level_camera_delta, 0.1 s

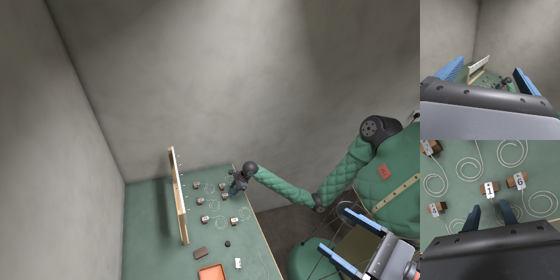R 141 1131 777, -42 91 -6, -15 0 99, 44. L 288 481 222, -66 12 74, 74 -4 67, 110. Camera 1203, 0 68 74, 100 0 0

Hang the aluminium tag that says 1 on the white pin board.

R491518502500500500500 L500500500500500500500
